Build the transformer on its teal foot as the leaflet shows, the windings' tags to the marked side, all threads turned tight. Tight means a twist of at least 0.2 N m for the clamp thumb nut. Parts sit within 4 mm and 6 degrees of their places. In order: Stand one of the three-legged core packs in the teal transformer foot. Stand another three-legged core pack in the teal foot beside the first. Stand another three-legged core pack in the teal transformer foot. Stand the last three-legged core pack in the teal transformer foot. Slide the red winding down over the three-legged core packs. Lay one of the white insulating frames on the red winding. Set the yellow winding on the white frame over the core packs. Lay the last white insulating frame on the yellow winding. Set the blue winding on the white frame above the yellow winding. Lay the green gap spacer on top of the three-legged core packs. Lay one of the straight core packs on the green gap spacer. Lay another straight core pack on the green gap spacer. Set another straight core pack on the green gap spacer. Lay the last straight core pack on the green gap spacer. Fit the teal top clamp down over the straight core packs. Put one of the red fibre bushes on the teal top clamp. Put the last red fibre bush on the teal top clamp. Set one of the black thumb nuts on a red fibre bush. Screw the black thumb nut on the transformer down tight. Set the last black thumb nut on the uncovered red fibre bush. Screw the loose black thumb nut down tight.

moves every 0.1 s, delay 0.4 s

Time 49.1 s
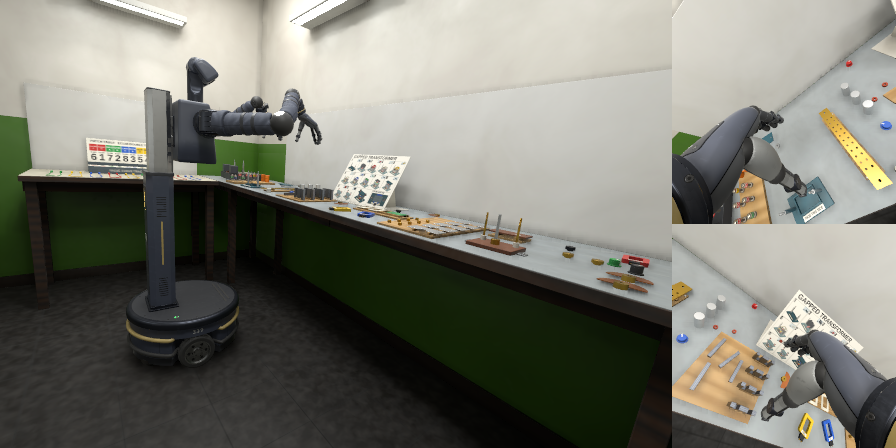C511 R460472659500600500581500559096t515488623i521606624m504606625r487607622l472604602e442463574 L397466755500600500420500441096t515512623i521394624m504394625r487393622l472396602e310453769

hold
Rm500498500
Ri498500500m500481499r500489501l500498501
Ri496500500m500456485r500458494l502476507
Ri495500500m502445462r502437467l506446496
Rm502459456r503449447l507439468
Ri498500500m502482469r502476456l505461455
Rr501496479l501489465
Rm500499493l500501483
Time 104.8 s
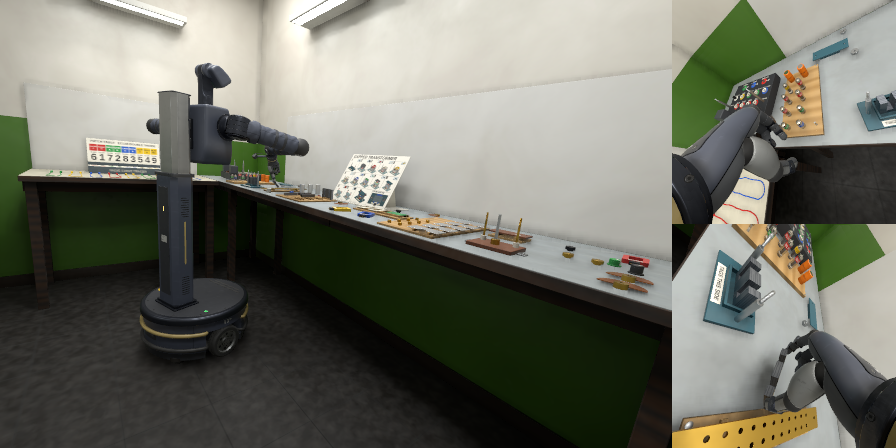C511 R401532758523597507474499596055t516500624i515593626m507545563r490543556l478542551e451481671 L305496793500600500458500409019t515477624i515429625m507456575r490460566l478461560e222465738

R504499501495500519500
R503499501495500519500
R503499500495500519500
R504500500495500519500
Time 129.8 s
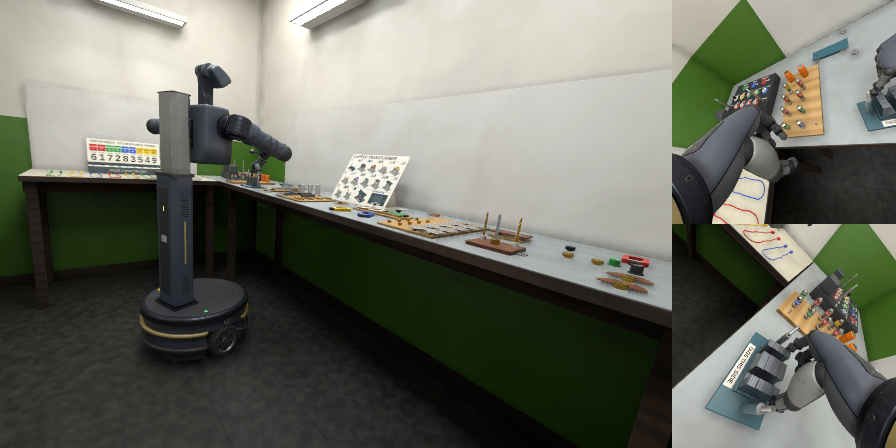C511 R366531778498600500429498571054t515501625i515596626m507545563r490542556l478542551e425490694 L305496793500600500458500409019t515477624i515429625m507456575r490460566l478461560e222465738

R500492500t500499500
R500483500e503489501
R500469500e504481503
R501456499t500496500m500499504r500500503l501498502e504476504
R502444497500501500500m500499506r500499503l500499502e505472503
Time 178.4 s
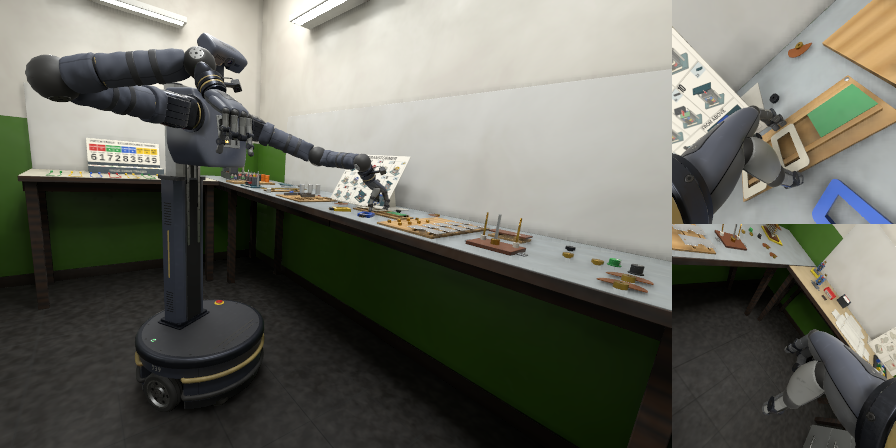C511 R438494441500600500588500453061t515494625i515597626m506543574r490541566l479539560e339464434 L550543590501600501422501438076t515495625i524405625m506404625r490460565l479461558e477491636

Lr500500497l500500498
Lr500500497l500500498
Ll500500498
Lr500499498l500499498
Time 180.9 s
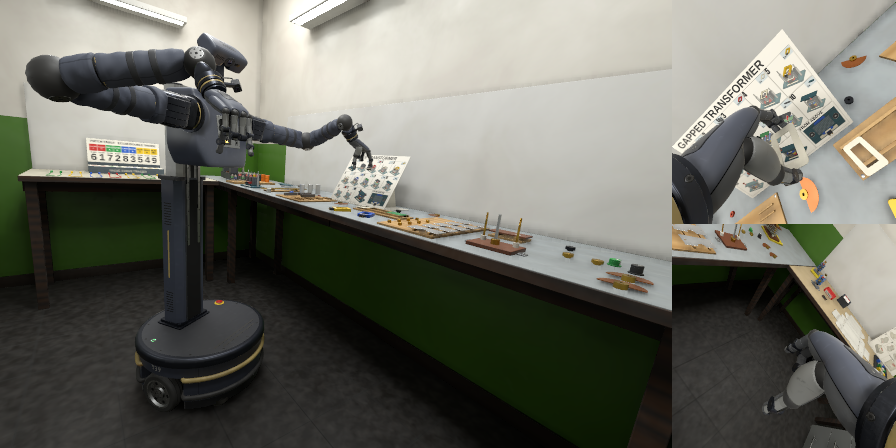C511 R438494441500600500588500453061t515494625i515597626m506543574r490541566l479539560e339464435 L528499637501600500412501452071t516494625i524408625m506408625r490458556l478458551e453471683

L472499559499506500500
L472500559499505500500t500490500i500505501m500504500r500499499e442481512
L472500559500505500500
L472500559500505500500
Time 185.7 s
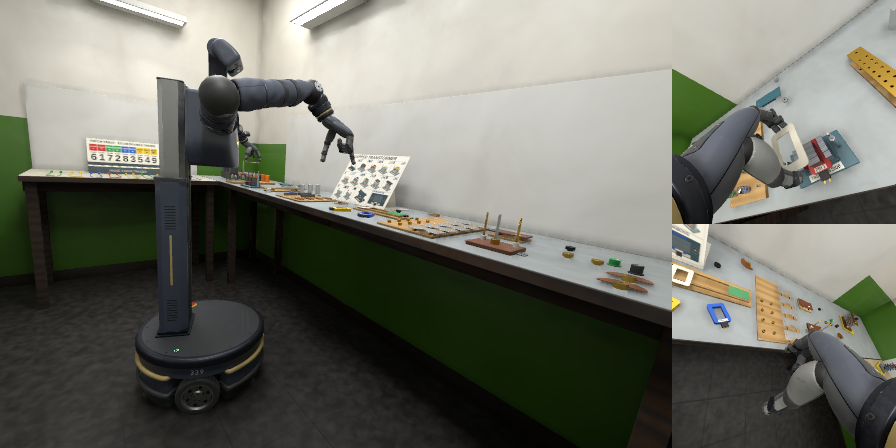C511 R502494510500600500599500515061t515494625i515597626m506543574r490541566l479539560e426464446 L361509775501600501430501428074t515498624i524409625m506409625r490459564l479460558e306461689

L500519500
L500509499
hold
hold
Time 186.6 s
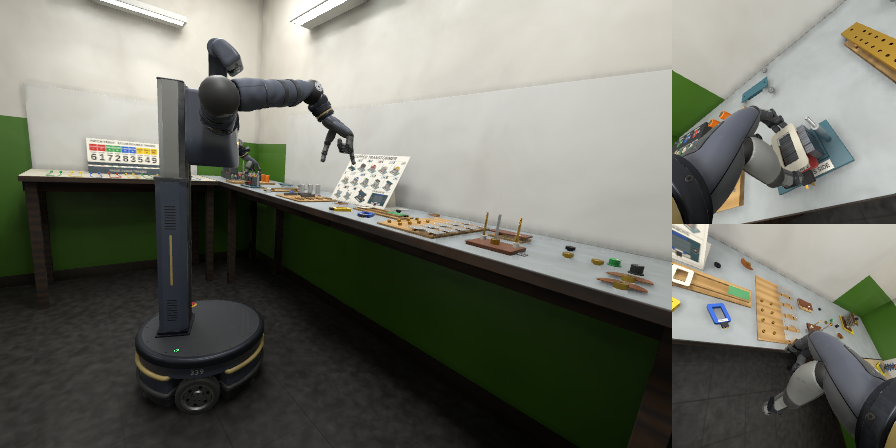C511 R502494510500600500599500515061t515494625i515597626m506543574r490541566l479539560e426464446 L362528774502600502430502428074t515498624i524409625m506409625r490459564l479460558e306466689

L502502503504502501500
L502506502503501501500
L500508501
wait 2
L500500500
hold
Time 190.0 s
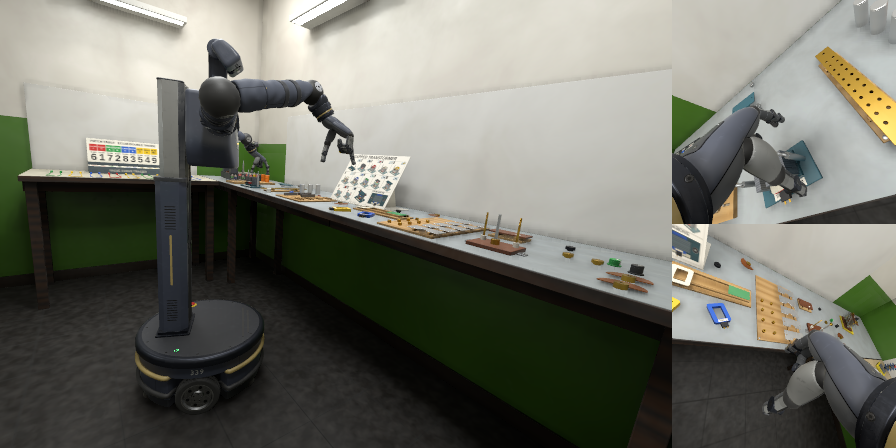C511 R502494510500600500599500515061t515494625i515597626m506543574r490541566l479539560e426464446 L380521759496600499426496432096t515512623i524394624m506394625r490460566l479460559e307459689

L545500456500504499500
L546500454500504499500
L545501453499504500500
L546500453499504500500e521507519
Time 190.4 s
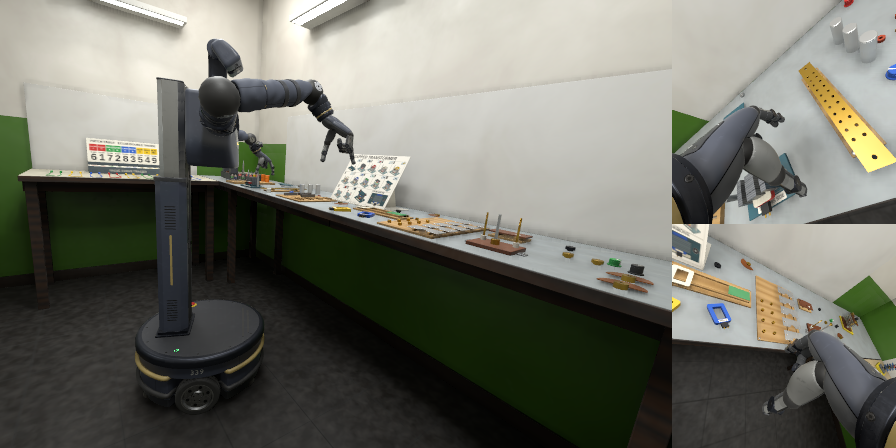C511 R502494510500600500599500515061t515494625i515597626m506543574r490541566l479539560e426464446 L394521744496600500424497436096t515512623i524394624m506394625r490460566l479460559e308457690

L546500452500504499500e526510521
L545500452500504499500e533509523
L544499452499504499500e538509524
L544499451499504499500
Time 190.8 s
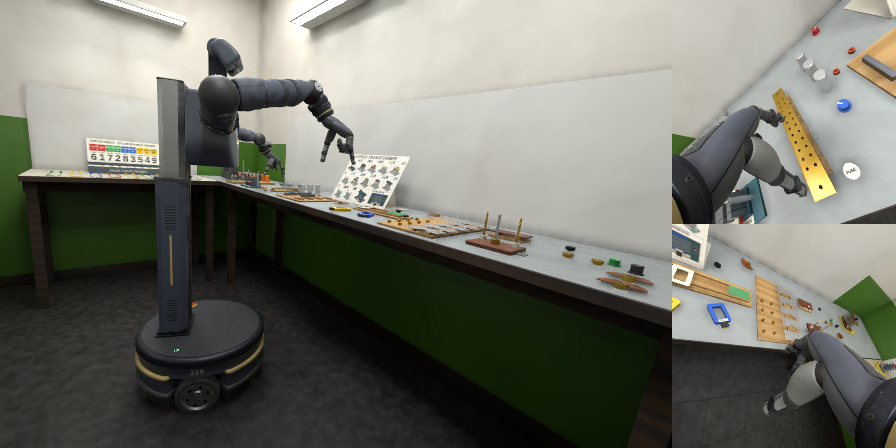C511 R502494510500600500599500515061t515494625i515597626m506543574r490541566l479539560e426464446 L411521727497600500420497440096t515512623i524394624m506394625r490460566l479460559e315458697

L543500451500504500500
L543501450500504500500
L543500450500504499500
L542500450500504499500
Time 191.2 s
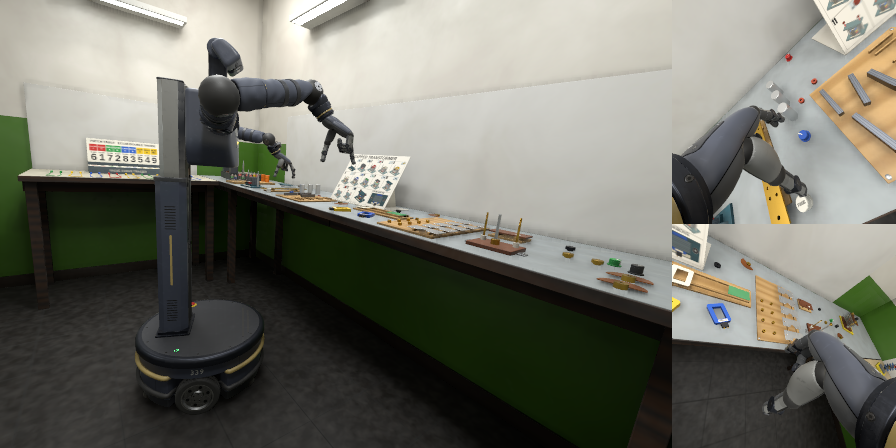C511 R502494510500600500599500515061t515494625i515597626m506543574r490541566l479539560e426464446 L432521703498600500416498445096t515512623i524394624m506394625r490460566l479460559e331462707

L541500449500504500500
L540500448500504500500e573508499
L540499448500504499500e573507491
L539499447500504499500e569509486
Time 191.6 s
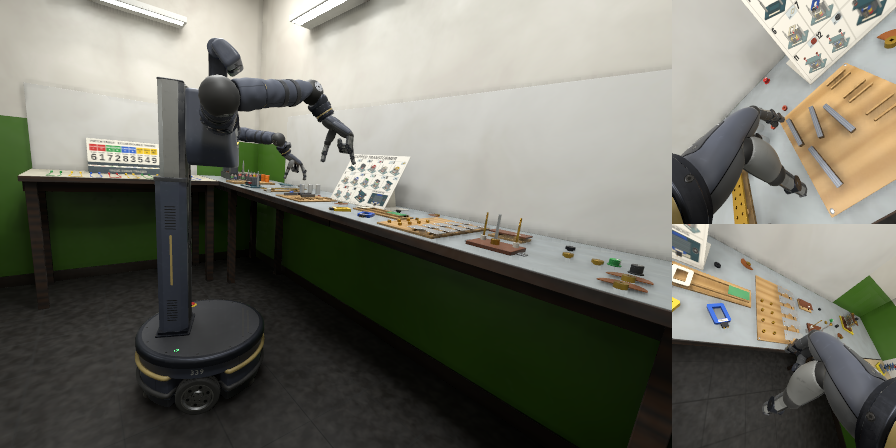C511 R502494510500600500599500515061t515494625i515597626m506543574r490541566l479539560e426464446 L448521684499600500414499450096t515512623i524394624m506394625r490460566l479460559e358468714

L537500446499504500500e568509478
L537500446500504499500e565506473
L536500445500504499500e562504467
L535500444500504499500e557505463
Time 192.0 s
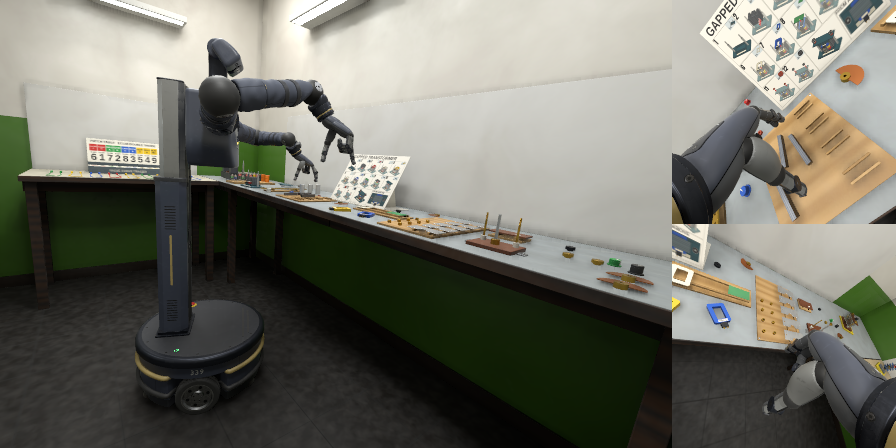C511 R502494510500600500599500515061t515494625i515597626m506543574r490541566l479539560e426464446 L465521662499600500411499455096t515512623i524394624m506394625r490460566l479460559e389472711

L534499444500504499500e552503460
L533500444500504499500e547503457
L534500444499504499500e542501455
L534500444499504499500e538499452
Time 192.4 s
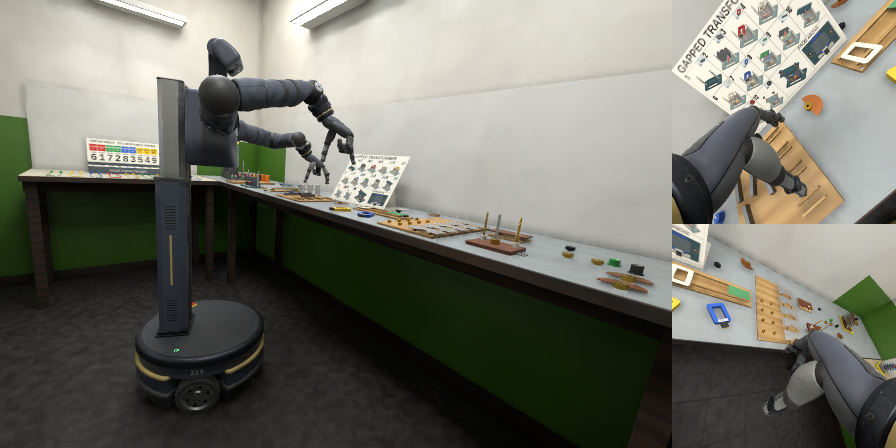C511 R502494510500600500599500515061t515494625i515597626m506543574r490541566l479539560e426463446 L482521635499600500408500460096t515512623i524394624m506394625r490460566l479460559e415474697

L534501444500504499500
L533506445500504499500
L531514449500504499500
L523526462499503499500
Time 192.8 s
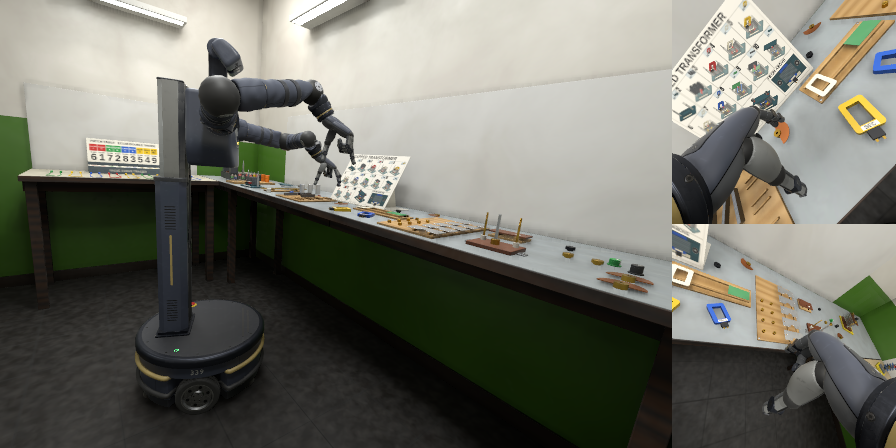C511 R502494510500600500599500515061t515494625i515597626m506543574r490541566l479539560e426464446 L495521614500600500406500465096t515512623i524394624m506394625r490460566l479460559e434474677

L515533476499502499500e506515474
L507530490
L502520498
L499511501
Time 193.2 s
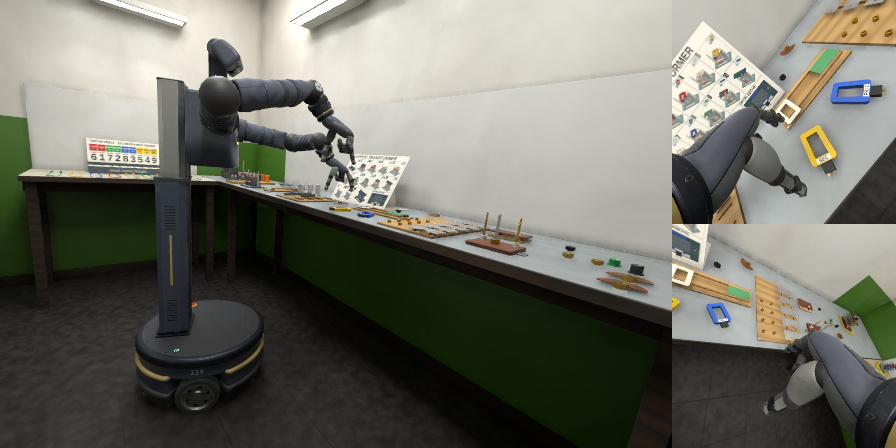C511 R502494510500600500599500515061t515494625i515597626m506543574r490541566l479539560e426464446 L507527592500600500405500470096t515512623i524394624m506393625r490460566l479460559e443478656

hold
hold
hold
hold
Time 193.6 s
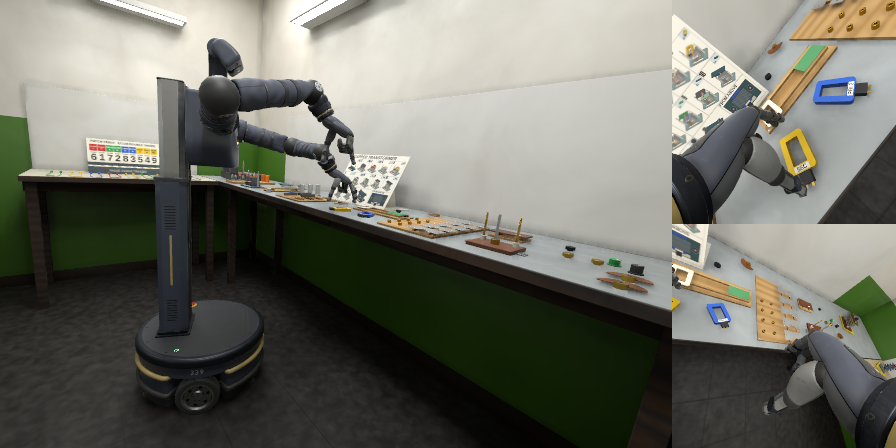C511 R502494510500600500599500515061t515494625i515597626m506543574r490541566l479539560e426464446 L509537589501600500404500471096t515512623i524394624m506393625r490460566l479460559e444482652

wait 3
L498508500
L496515500501501500500
L496519500
L498517500
L499511500
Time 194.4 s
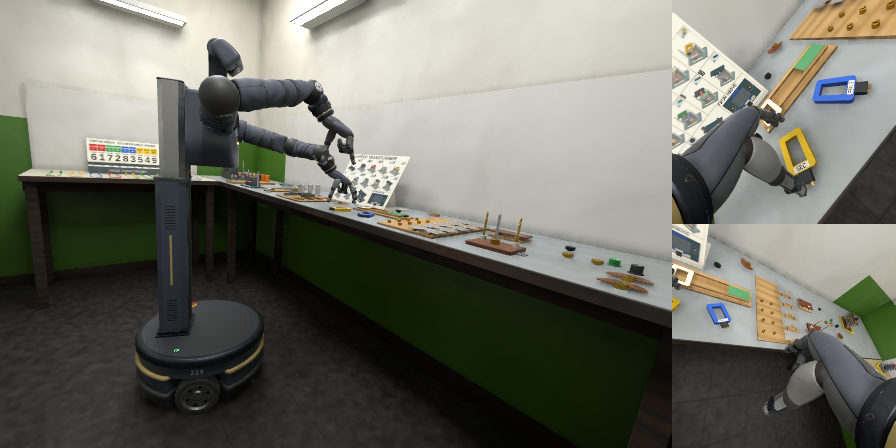C511 R502494510500600500599500515061t515494625i515597626m506543574r490541566l479539560e426464446 L509537589501600500404501471096t515512623i524394624m506393625r490460566l479460559e443483652

hold
L500500500
Lt500491501i500508501m500504500
Lt500490501i500509501m500505500
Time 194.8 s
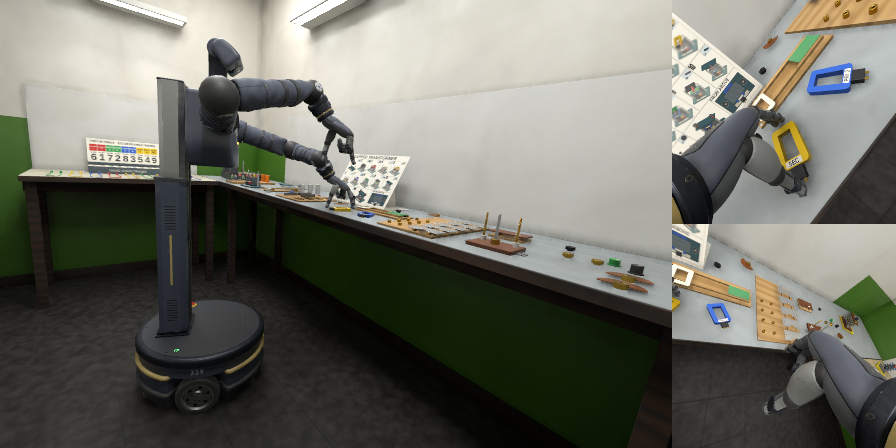C511 R502494510500600500599500515061t515494625i515597626m506543574r490541566l479539560e426464446 L508544589501600501404501472096t515512623i524394624m506393625r490460566l479460559e443487652

Li500508501m500505500
Lt500499500i500501500m500505500
Lt500500501i500502501m500506500
Lm500506500
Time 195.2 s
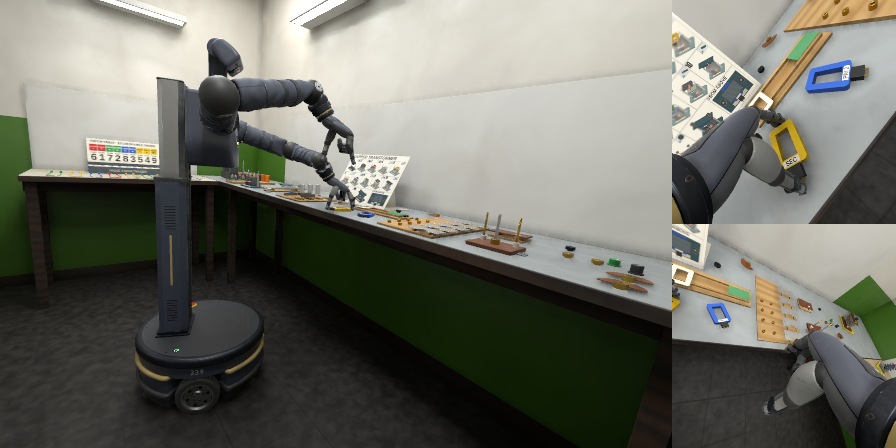C511 R502494510500600500599500515061t515494625i515597626m506543574r490541566l479539560e426464446 L508545589501600501404501472093t515506624i524400625m506397625r490460566l479460559e443487652

Lt500497501i500503501m500501501
Lt500487502i500506501m500502501r500500499
Lt500479502i499509502m500506501r500500497l500500497
Lt501474501i499512501m500511500
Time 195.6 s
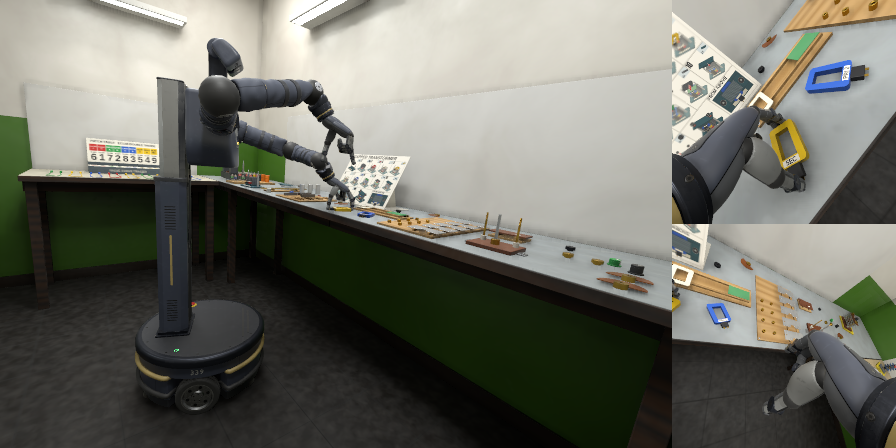C511 R502494510500600500599500515061t515494625i515597626m506543574r490541566l479539560e426464446 L508545589501600501404501472092t515508624i524400625m506401625r490460566l479460559e443487652

Lt501476501i499513502r500500497
Lr500500497l501499498
Ll501499498
Lr500500497l500499498
hold
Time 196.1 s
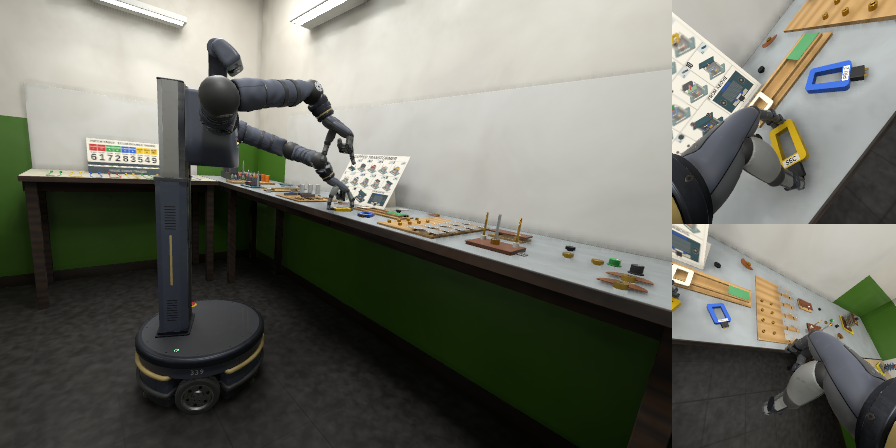C511 R502494510500600500599500515061t515494625i515597626m506543574r490541566l479539560e426464446 L508545589501600501404501472089t515504624i524401625m506400625r491460563l479460556e443487652

L500499500r500500497l500500498
L500495500
L500488500r499499498l500499498
L500478501e503485503
L500467501
L499453502r500499499l500500499
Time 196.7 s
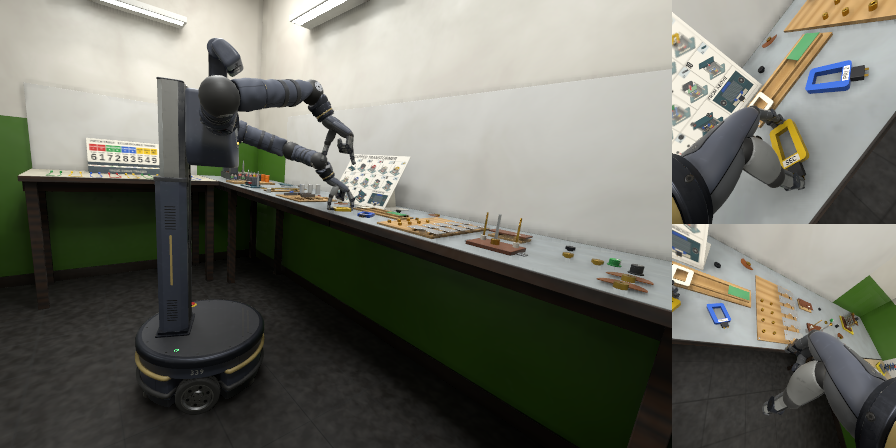C511 R502494510500600500599500515061t515494625i515597626m506543574r490541566l479539560e426464446 L508544589501600501404501472089t515504624i524401625m506400625r491460558l479459553e443486652

L496444505
L489445517500498500500e497473520
L482455530r500498499e491475532
L477471537500497500500
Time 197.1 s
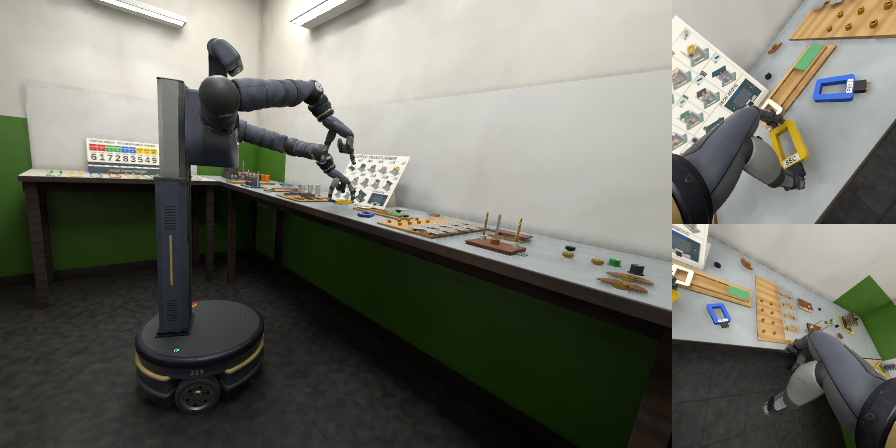C511 R502494510500600500599500515061t515494625i515597626m506543574r490541566l479539560e426464446 L508531590501600500404501472089t515504624i524401625m506400625r490459557l478458552e444479654

L476485538500497500500
L481495530
L486499522500498501500
L485501524
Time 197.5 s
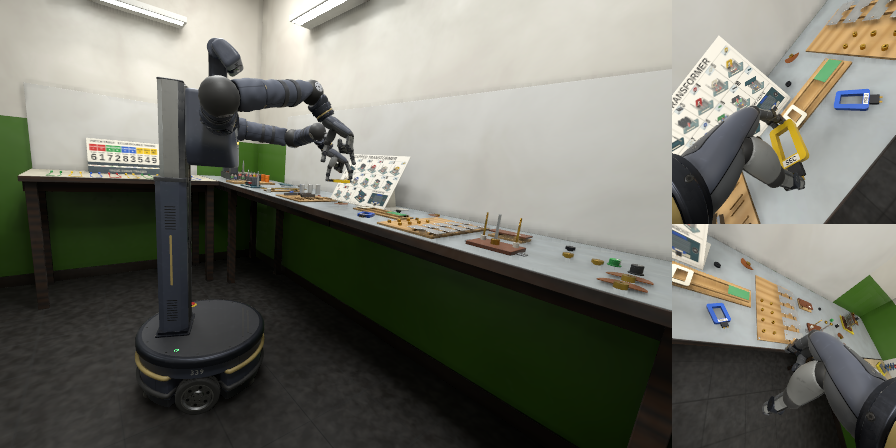C511 R502494510500600500599500515061t515494625i515597626m506543574r490541566l479539560e426464446 L501511600501600500405502469089t515504624i524401625m506400625r490457556l478458551e441470665

L480500532501498500500e480500529
L473500543500497500500e471499537
L467500551500496500500e462498543
L463500555500496501500e454498545
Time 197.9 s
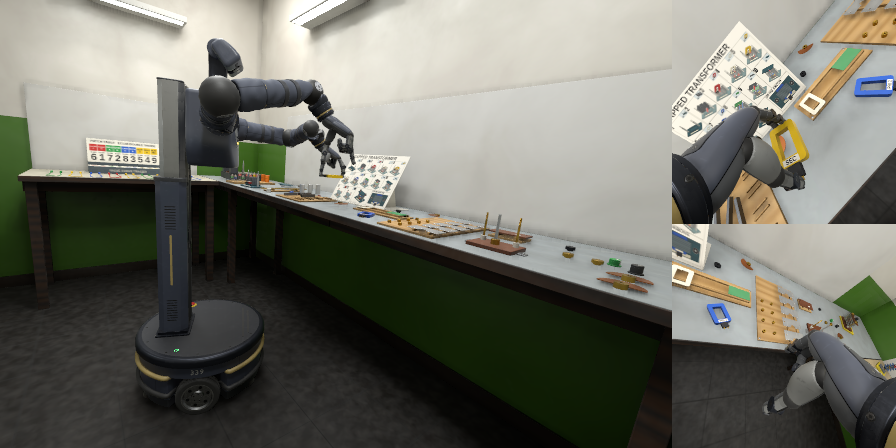C511 R502494510500600500599500515061t515494625i515597626m506543574r490541566l479539560e426464446 L494510612501600500406501466089t515504624i524401625m506400625r490457556l478458551e435470677

L462500555500496501500
L463499555500495501500
L462500555500495501500
L461500555500496501500
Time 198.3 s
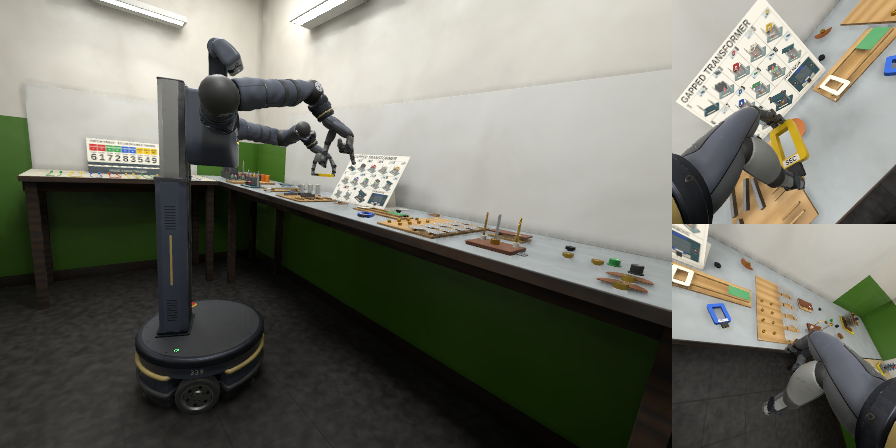C511 R502494511500600500599500515061t515494625i515597626m506543574r490541566l479539560e426464446 L479510636501600500408501461089t515504624i524401625m506400625r490457556l478458551e419470694

L461500554501496500500e428494524
L461499553501496500500e425491517
L460500553500496501500
L459500553500496501500
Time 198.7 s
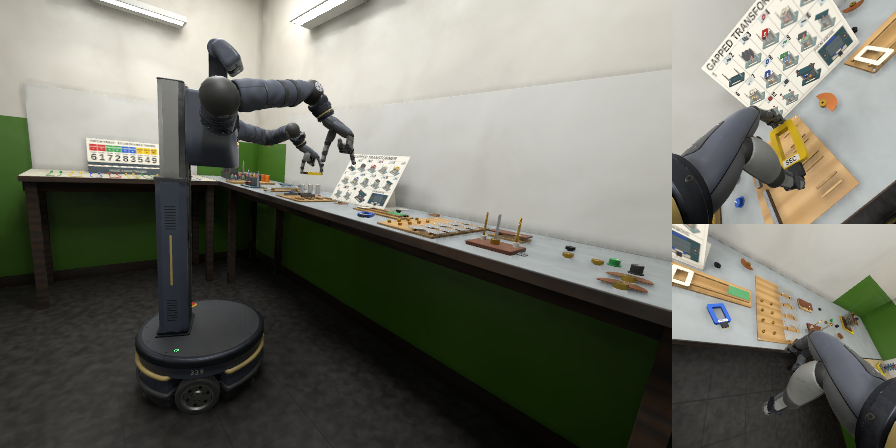C511 R502494511500600500599500515061t515494625i515597626m506543574r490541566l479539560e426464446 L463510659501600500411501455089t515504624i524401625m506400625r490457556l478458551e393470710

L459500553500496500500
L458499552500495500500
L457499552500495500500
L457499551501495500500e438493476
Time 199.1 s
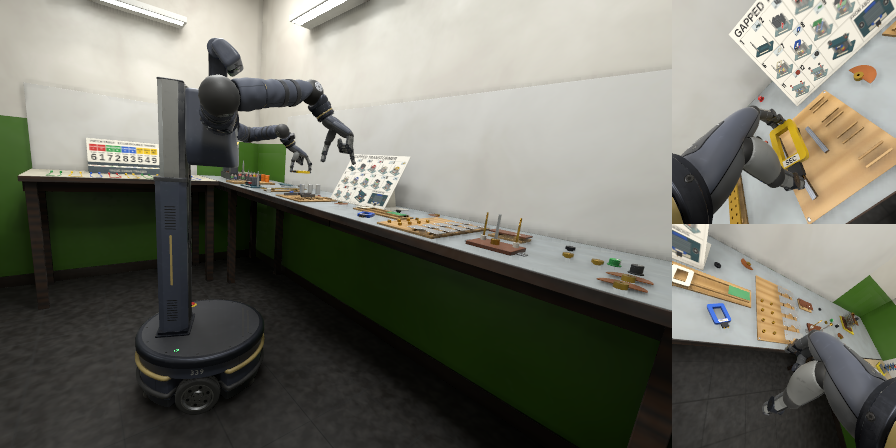C511 R502494510500600500599500515061t515494625i515597626m506543574r490541566l479539560e426464446 L448511680500600501413501450089t515504624i524401625m506400625r490457556l478458551e360466714

L456500551501496500500e446495472
L456500550500496500500
L455500549500496501500
L454499548500496500500
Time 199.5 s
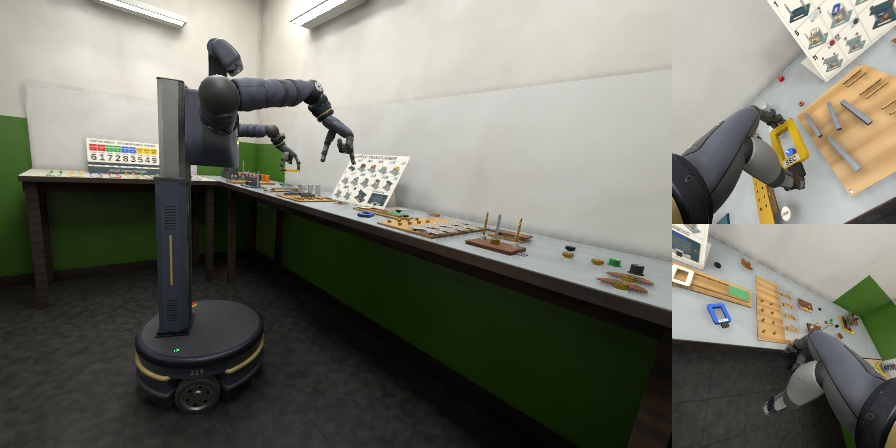C511 R502494510500600500599500515061t515494625i515597626m506543574r490541566l479539560e426463446 L428510705501600501417501444089t515504624i524401625m506400625r490457556l478458551e330462706

L453499547500495500500e471497474
L452500546501495500500e477499477
L452500546501496500500e482502481
L451499546500496501500
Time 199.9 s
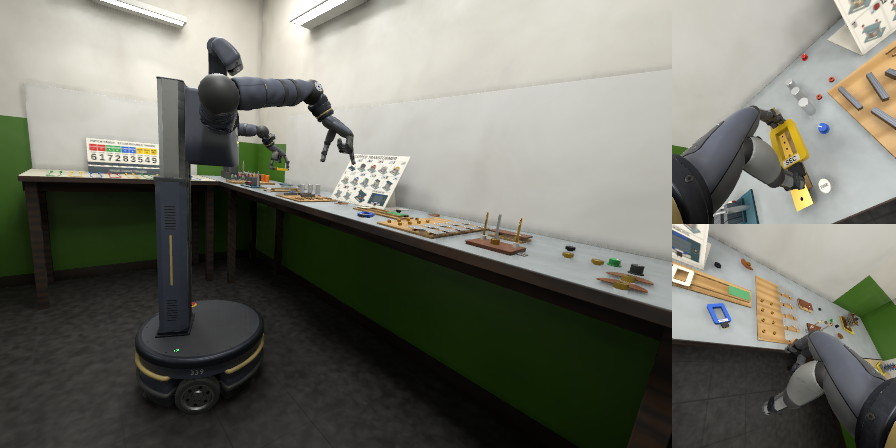C511 R502494510500600500599500515061t515494625i515597626m506543574r490541566l479539560e426463446 L411511723501600501420501440089t515504624i524401625m506400625r490457556l478458551e312459694

L451500545500496501500
L452500545501496500500
L452501545501496500500e497509497
L453507544500496501500e501512502
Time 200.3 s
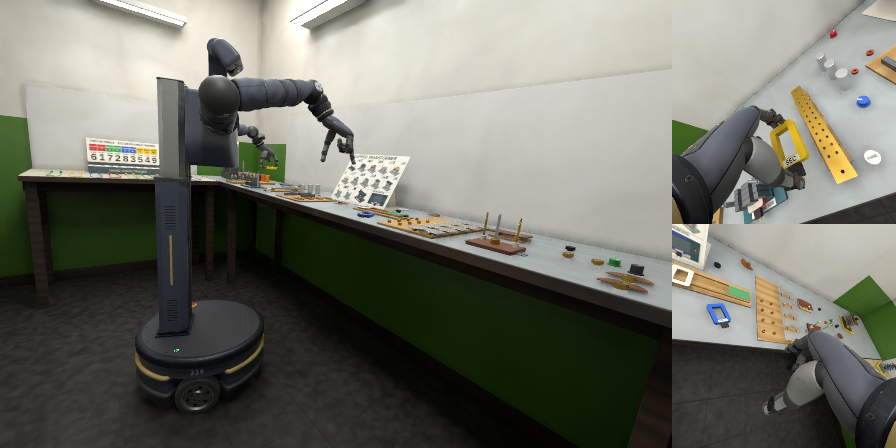C511 R502494510500600500599500515061t515494625i515597626m506543574r490541566l479539560e426464446 L390511743500600501424501435089t515504624i524401625m506400625r490457556l478458551e303459686

L456515541500497501500
L467527531500497500500
L479534520501498500500
L490530509
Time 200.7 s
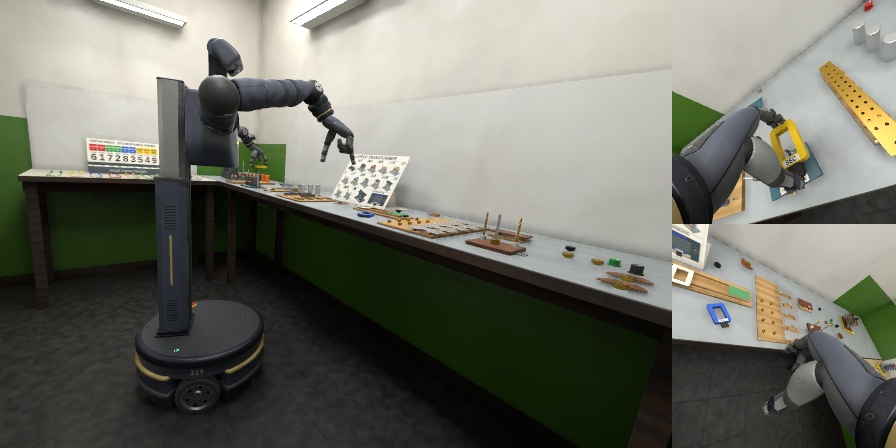C511 R502494510500600500599500515061t515494625i515597626m506543574r490541566l479539560e426464446 L367513765500600501429500430089t515504624i524401625m506400625r490457556l478458551e302463685

L497520502
L500509499
hold
hold
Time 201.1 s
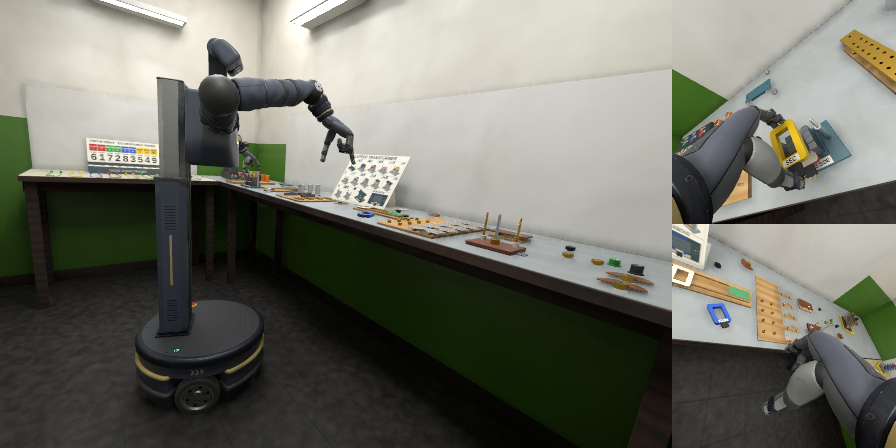C511 R502494511500600500599500515061t515494625i515597626m506543574r490541566l479539560e426463446 L359524773500600501430501428089t515504624i524401625m506400625r490457556l478458551e304467687

hold
L500500500
hold
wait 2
L503500502
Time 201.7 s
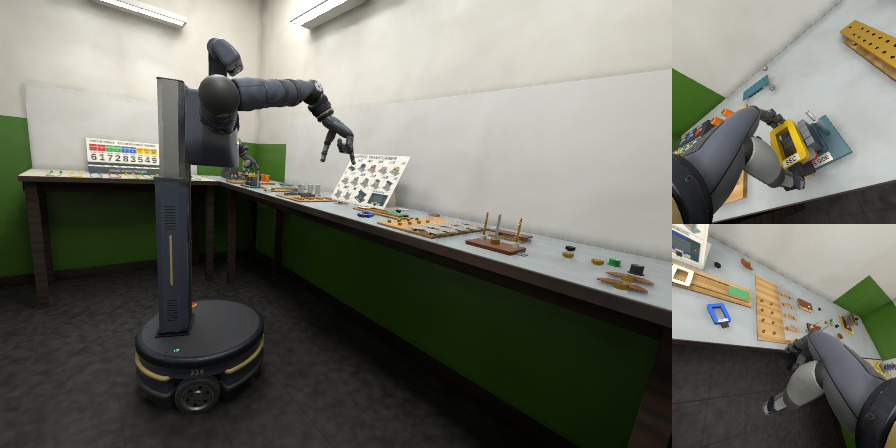C511 R502494510500600500599500515061t515494625i515597626m506543574r490541566l479539560e426463446 L359527773500600501430501428089t515504624i524401625m506400625r490457556l478458551e304468687

L504501504500501499500
L503504503
L501507501
hold
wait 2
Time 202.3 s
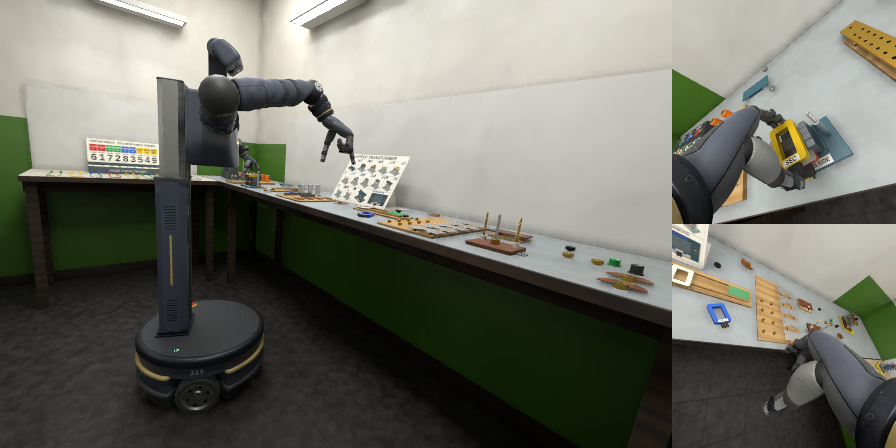C511 R502494510500600500599500515061t515494625i515597626m506543574r490541566l479539560e426463446 L361528774501600501430502429089t515504624i524401625m506400625r490457556l478458551e305469688

hold
L500507500
L500514500499500500500
L500514500
